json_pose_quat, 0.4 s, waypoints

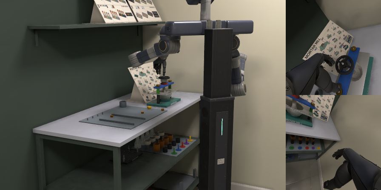R 355 -399 151, 0 0 -100, 100 0 0, 84, tips 15 -3 124, 23 96 125, 7 96 125, -10 40 66, -22 39 60. L 575 34 235, 1 0 -100, -100 -4 -1, 66, tips 15 -6 124, 24 -88 126, 7 -87 125, -10 -40 66, -22 -39 59. Base. Camera -1967 1197 644, 91 -36 -20, -37 -93 -1
{"right": {"position": [0.355, -0.399, 0.151], "rotation": [0.001, -0.708, -0.706, -0.001], "gripper": 0.084, "thumb": [0.015, -0.003, 0.124], "index": [0.023, 0.096, 0.125], "middle": [0.007, 0.096, 0.125], "ring": [-0.010, 0.040, 0.066], "little": [-0.022, 0.039, 0.060]}, "left": {"position": [0.575, 0.034, 0.235], "rotation": [0.004, -0.723, 0.691, -0.001], "gripper": 0.066, "thumb": [0.015, -0.006, 0.124], "index": [0.024, -0.088, 0.126], "middle": [0.007, -0.087, 0.125], "ring": [-0.010, -0.040, 0.066], "little": [-0.022, -0.039, 0.059]}, "base": [0.000, 0.000, 0.000]}

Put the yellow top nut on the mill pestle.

{"right": {"position": [0.354, -0.398, 0.152], "rotation": [0.000, -0.708, -0.706, 0.000], "index": [0.023, 0.097, 0.125], "little": [-0.021, 0.039, 0.060]}, "left": {"position": [0.489, 0.143, 0.179], "rotation": [0.001, -0.700, 0.714, -0.001], "gripper": 0.057, "thumb": [0.015, -0.012, 0.125], "index": [0.024, -0.084, 0.126], "middle": [0.006, -0.083, 0.125]}}
